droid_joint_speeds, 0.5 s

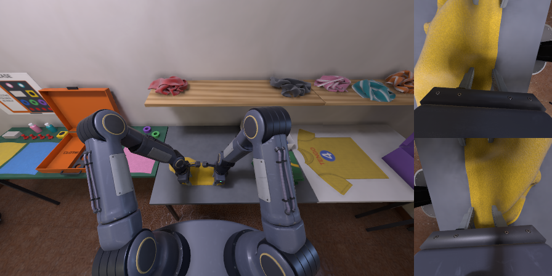R joints -25 57 -15 111 17 16 -90, 406 -43 17, 1 21 -98, 100 0 1, 40. L joints 4 52 9 114 -47 21 -42, 406 101 17, 0 -21 -98, -100 0 0, 41. Torso joints 521. Base. Head 0 48. Camera 51 1 774, 67 0 -74, 0 -100 0

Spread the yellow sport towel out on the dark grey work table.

[0.00, 0.01, 0.00, 0.00, 0.00, 0.00, 0.00, 0.68, 0.00, 0.00, 0.00, 0.00, 0.00, 0.00, 0.00, 0.71, -0.001, 0.000, 0.000, 0.000, 0.00, 0.00]
